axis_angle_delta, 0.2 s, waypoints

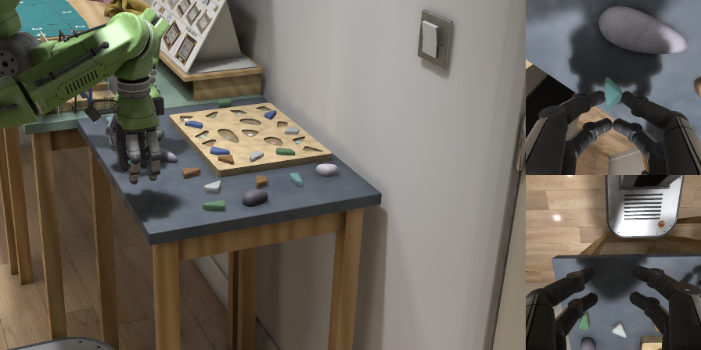R 217 -186 76, 2 0 -100, 0 100 0, 41, tips 18 -29 146, 18 29 146, -18 28 146, -18 -28 146. L 245 -26 37, -24 -25 -94, 72 -70 0, 16, tips 18 16 146, 18 -17 146, -18 -8 144, -18 7 144. Base. Camera -178 -1640 757, 37 83 -42, 92 -40 2

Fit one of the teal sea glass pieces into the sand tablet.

right position: 0.0 0.0 0.0; rotation: 0.18 -0.47 -0.86 0.8; gripper: 4.1; thumb: 0.0 0.0 0.0; index: 0.0 0.1 0.0; middle: 0.0 0.0 0.0; ring: 0.0 0.0 0.0
left position: 11.9 -0.9 2.0; rotation: 0.01 0.00 1.00 52.2; gripper: 0.1; thumb: 0.0 -0.6 -0.2; index: 0.0 0.8 -0.3; middle: 0.0 0.0 0.0; ring: 0.0 0.0 0.0
base: 0.0 0.0 0.0
